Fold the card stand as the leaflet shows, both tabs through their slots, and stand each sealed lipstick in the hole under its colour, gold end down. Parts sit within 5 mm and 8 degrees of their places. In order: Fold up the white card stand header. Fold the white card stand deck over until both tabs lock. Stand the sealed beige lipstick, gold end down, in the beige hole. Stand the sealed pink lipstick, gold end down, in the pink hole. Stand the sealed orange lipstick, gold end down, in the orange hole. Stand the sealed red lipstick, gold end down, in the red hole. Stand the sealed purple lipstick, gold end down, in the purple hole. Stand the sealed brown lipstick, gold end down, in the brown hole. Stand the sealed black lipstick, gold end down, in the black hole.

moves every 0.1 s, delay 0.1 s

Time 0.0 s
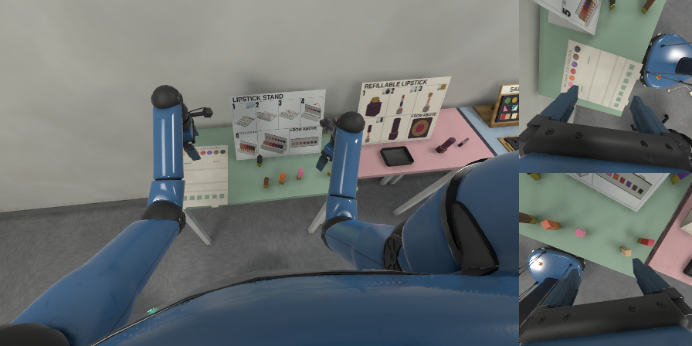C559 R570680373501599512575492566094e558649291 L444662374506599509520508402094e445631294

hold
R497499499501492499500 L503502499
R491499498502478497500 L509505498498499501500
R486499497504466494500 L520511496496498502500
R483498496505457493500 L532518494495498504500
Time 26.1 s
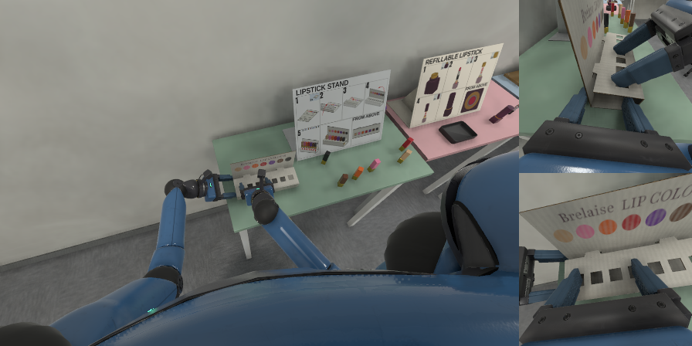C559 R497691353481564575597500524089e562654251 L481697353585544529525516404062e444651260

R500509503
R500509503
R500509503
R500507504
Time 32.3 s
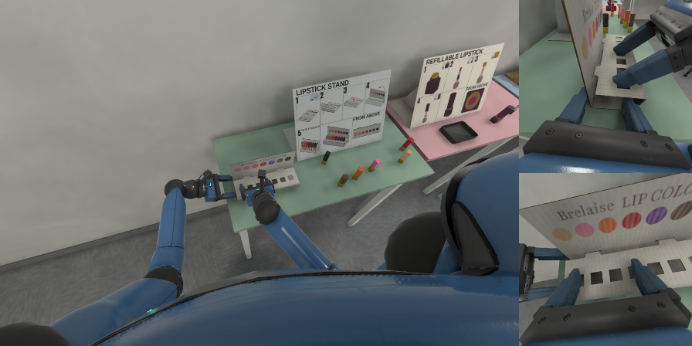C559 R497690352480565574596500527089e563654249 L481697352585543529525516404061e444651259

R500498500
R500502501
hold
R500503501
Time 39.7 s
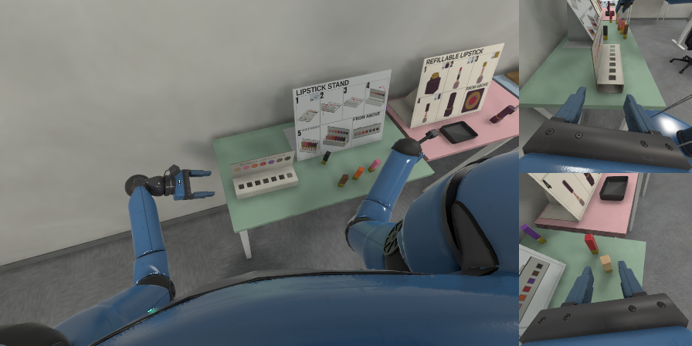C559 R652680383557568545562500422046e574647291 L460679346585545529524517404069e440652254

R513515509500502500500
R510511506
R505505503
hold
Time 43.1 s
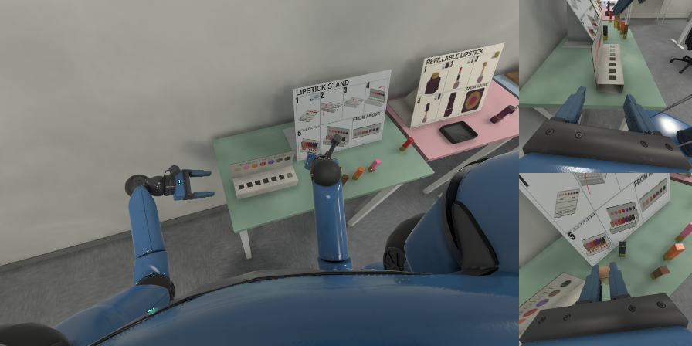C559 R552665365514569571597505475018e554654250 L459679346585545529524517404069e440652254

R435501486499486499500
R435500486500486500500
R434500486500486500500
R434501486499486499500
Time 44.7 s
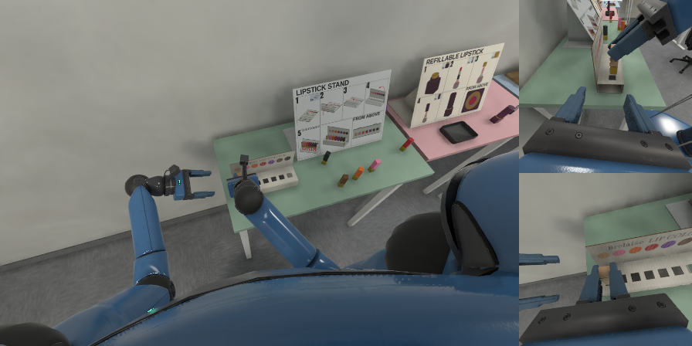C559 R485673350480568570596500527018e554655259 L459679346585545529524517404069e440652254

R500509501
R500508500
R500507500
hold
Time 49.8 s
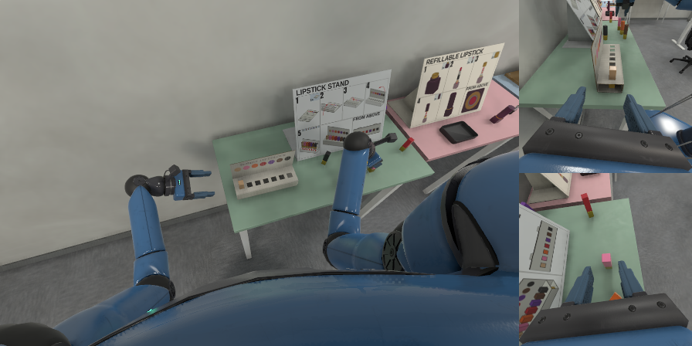C559 R614678372562574526539500408046e558652282 L459679345585545529524517404069e440652254

R505505501500503500500
R510511502500506500494
R514516503500506500500
R516519504500505500488
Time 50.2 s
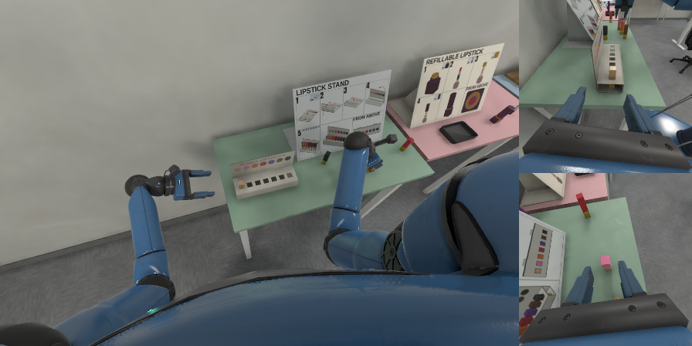C559 R617682374563574522533500406046e559651285 L459679346585545529524517404069e440652254

R515517504
R511512503
R505505501500500500500
hold
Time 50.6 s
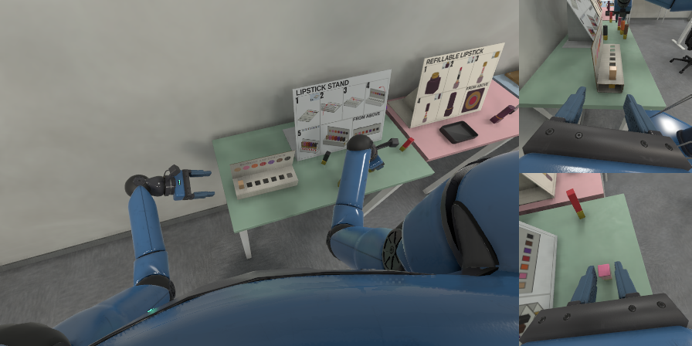C559 R622688375564574520531500405034e561651286 L459679345585545529524517404069e440652254

hold
R500500500500500500478
hold
R500500500
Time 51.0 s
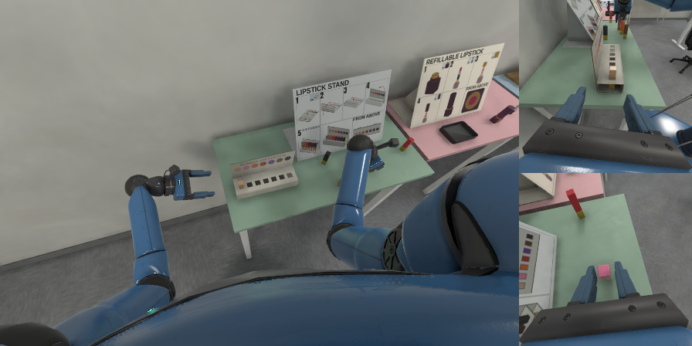C559 R622688375564574520531500405034e561651287 L459679345585545529524517404069e440652254

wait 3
R500500500500500500493
hold
hold
R500491500
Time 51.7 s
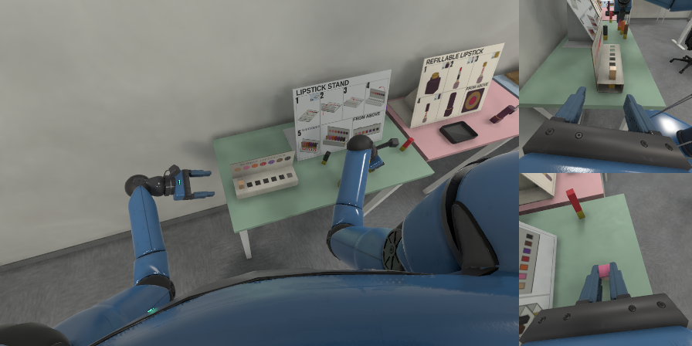C559 R622688375564574520531500405018e561651287 L459679345585545529524517404069e440652254

R500480500
R499464500503501503500
R495452500506500506500
R475458497505493505500
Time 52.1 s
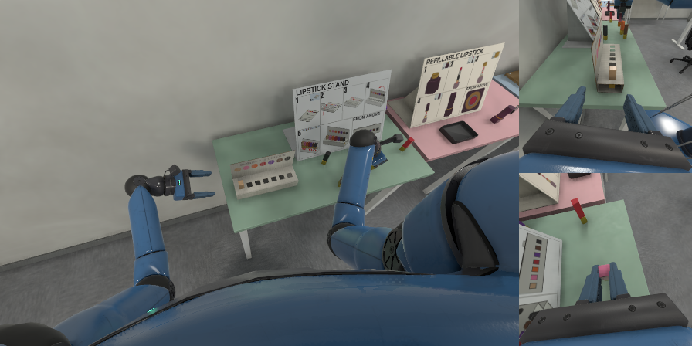C559 R622679375563575522530502405018e561650287 L459679345585545529524517404069e440652254

R453474494503485503500
R441488491501480501500
R436496490500478499500
R434499490500478499500
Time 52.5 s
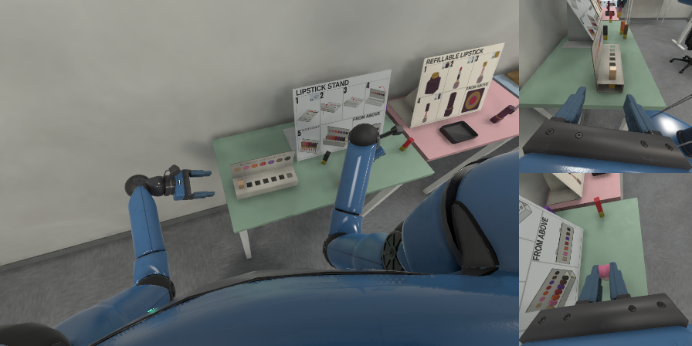C559 R604666373553577537548509413018e557653280 L459679345585545529524517404069e440652254

R433500490500477499500
R433501490499477498500
R433501490499477498500
R433501489499477499500
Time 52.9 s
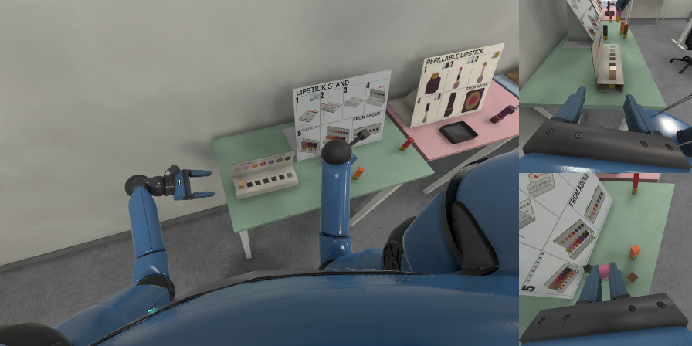C559 R575665368540576552574507433018e553655265 L459679345585545529524517404069e440652254

R433501488499477499500
R432501488499477499500
R432501489500477499500
R432501488500477499500
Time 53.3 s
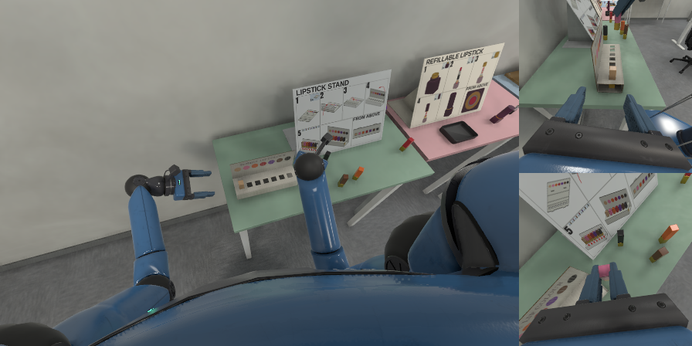C559 R546666363522575562592504462018e554655257 L459679346585545529524517404069e440652254

R432500488499477499500
R432501487499477499500
R432501487499477499500
R436504488500477499500
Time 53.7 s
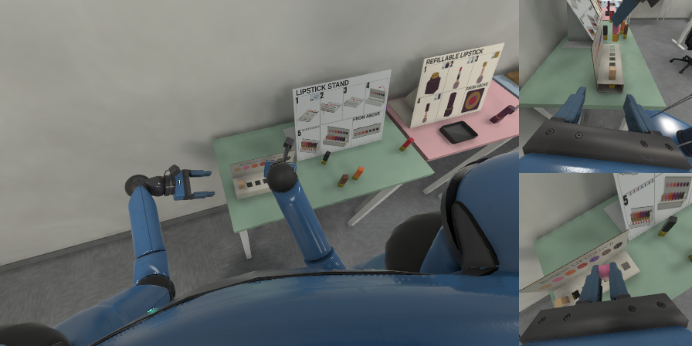C559 R516666357502575566600501495018e554655258 L459679345585545529524517404069e440652254

R444509489500479500500
R465514493501485500500
R487517497501492501500
R498512499501496501500
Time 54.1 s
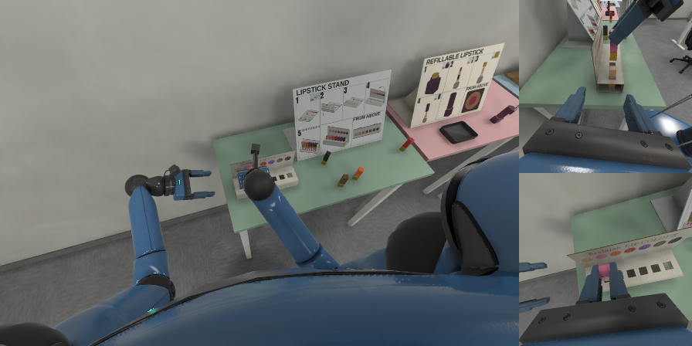C559 R493670352484575564597499525018e554655259 L460679345585545529524517404069e440652254

hold
hold
hold
hold
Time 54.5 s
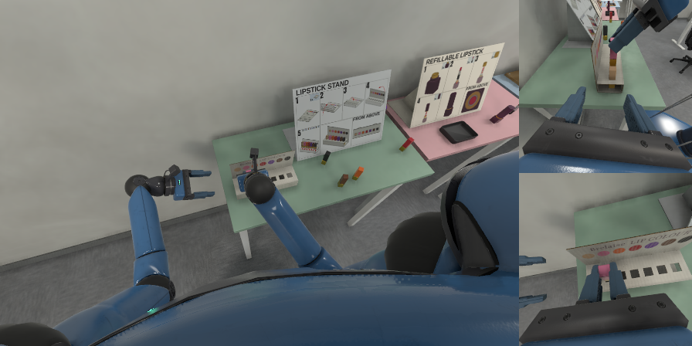C559 R493672352482574564596500527018e554655259 L459679345585545529524517404069e440652254

hold
R500504500
R500509500
R500511500
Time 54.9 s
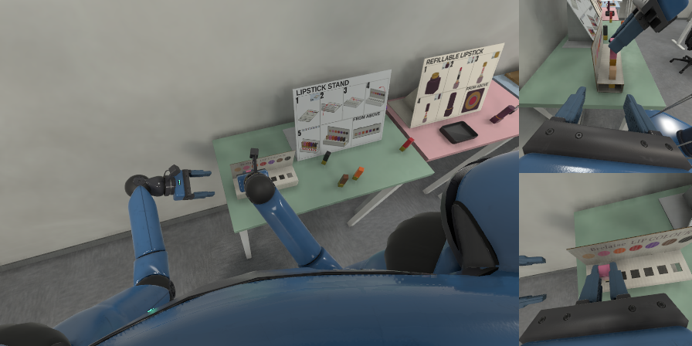C559 R493673352482575564596500527018e554655258 L459679345585545529524517404069e440652254

R500510500
R500508500
R500506500
R500503500
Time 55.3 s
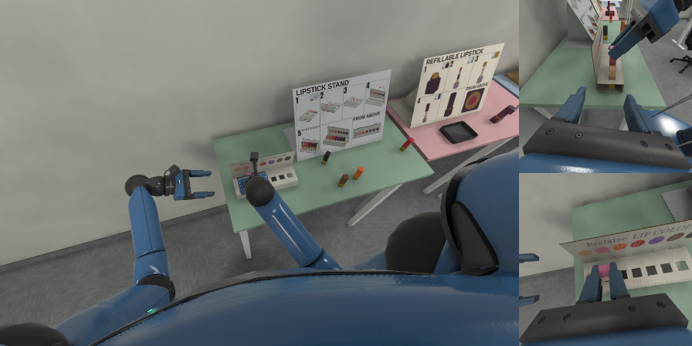C559 R493677352482575564596500527018e555655257 L459679345585545529524517404069e440652254

hold
hold
R500504499
R500509499
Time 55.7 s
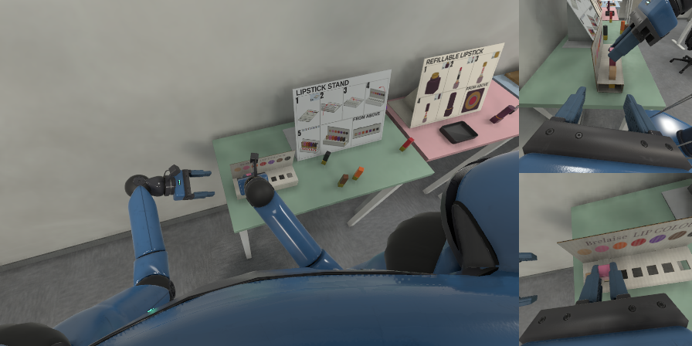C559 R493678352482575564596500527018e555655257 L459679345585545529524517404069e440652254

R500514500
R500517500
R501515500
R501511499500500500510
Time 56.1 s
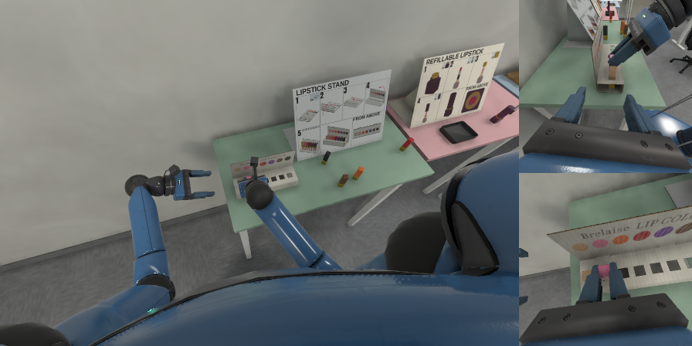C559 R493684352482575564596500527018e556655256 L459679345585545529524517404069e440652254

R500505499500500500506
hold
hold
hold
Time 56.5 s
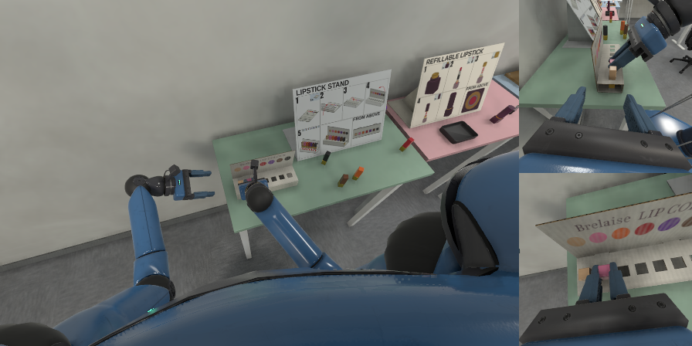C559 R493687352482575564596500527024e557655256 L459679345585545529524517404069e440652254

hold
hold
hold
R501494496 L494496496501498501500
R503488491 L487491492502497502500
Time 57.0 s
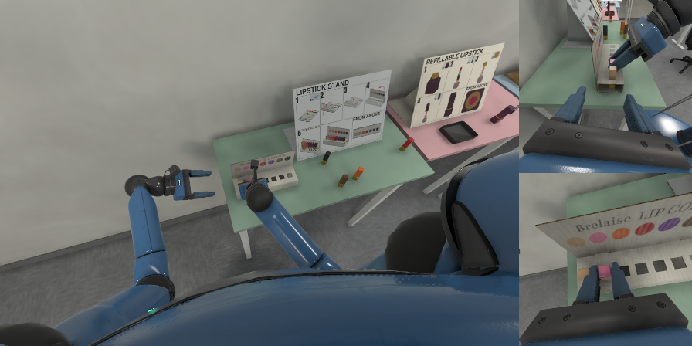C559 R493687352482575564596500527024e557655256 L459679345585545529524517404069e440652254

R506480484500501500500 L476485486504495502500
R510474480501504500506 L465482479505492502500
R520477479501518502500 L456486474503487501500
R530483481502533504512 L451492471500483499500
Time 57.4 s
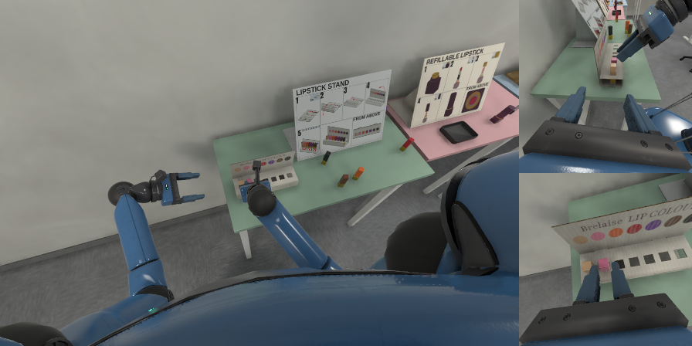C559 R496679346483574565597500525024e560654252 L449673339580546539531523408069e441654247

R535489483504539505500 L449497471498482498500
R537492484506539505518 L449500471497483498500
R537495484509539506500 L451500473497484498500
R535497483511538506503 L457500476498486498500
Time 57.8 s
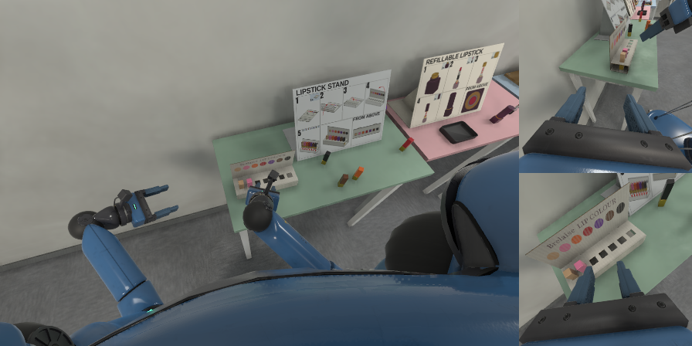C559 R510673338515570570596508472042e564654252 L427671326568545558554521419069e444655238

R528499486509530505500 L469500482499490498500
R520499490507521503500 L480500489499493499500
R511500494503512501500 L490501495
hold
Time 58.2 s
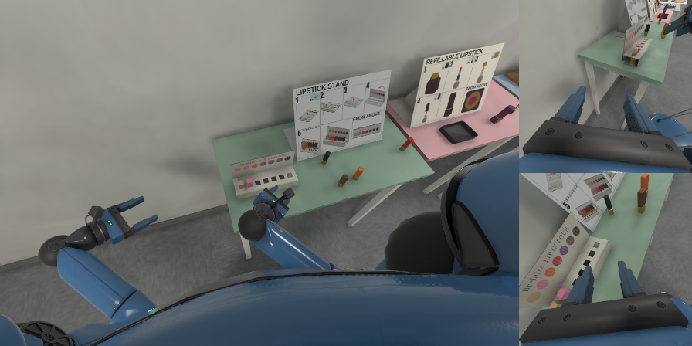C559 R523672332540563566573521435045e565654253 L412671318559544567568518429069e444655236

L500500500
R500500501500500500500
hold
hold
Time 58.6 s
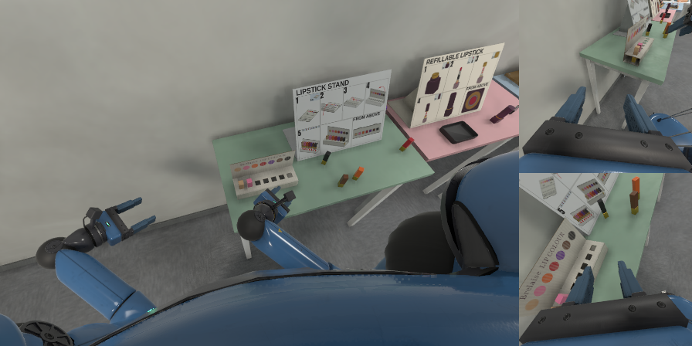C559 R523672332542563565571522433045e565654253 L412671317559545567568518429069e444655235

B499497501
B498491504
B497485507
B496479509
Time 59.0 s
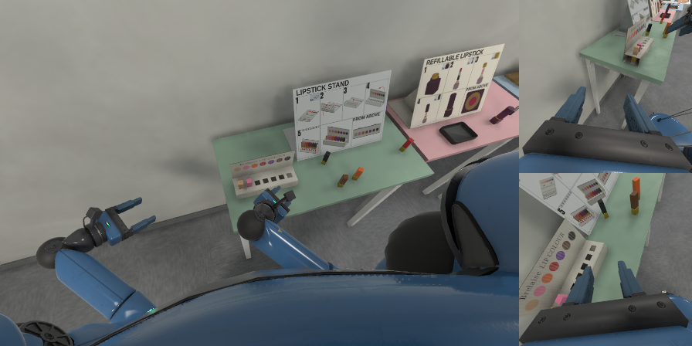C559 R524672332543563565571522433045e567654253 L412671318559545567568517429069e447655236

B495474511
B495469514
B494464516
B493459518
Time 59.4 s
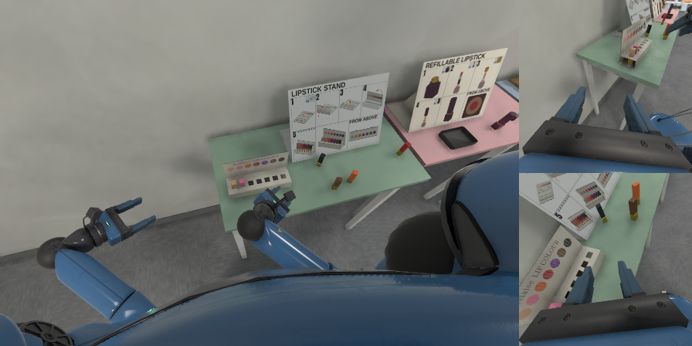C559 R523672332542563565571522433045e565654253 L412671318559545567568518429069e444655236

B492455520
B492452522
B491449523
B491447524
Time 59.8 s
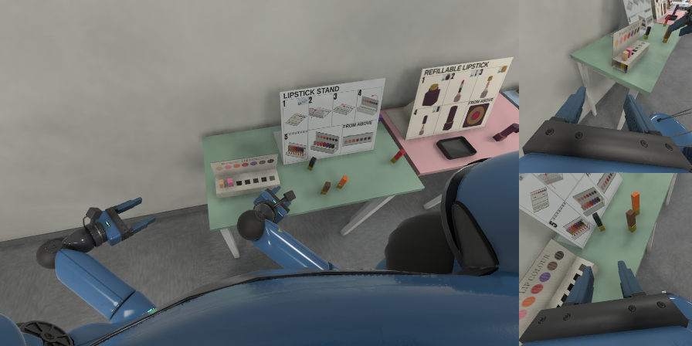C559 R524672332542563565571522433045e565654253 L412671318559545567568518429069e445655236

B491446525
R500500500 B491445525
B490444525
B490444525
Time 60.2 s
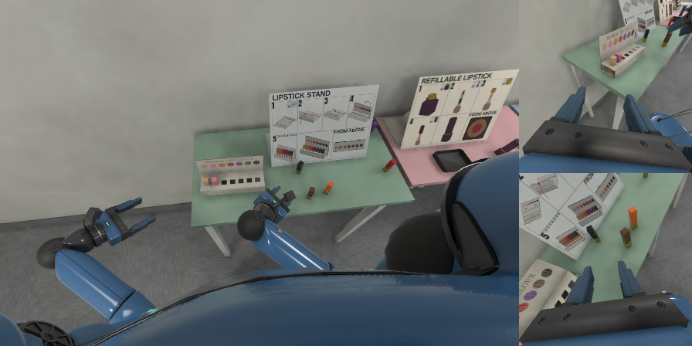C559 R523672332542563565571522433045e565654253 L412671318559545567568518429069e444655236

B491445525
B491447524
B491450523
B492453521
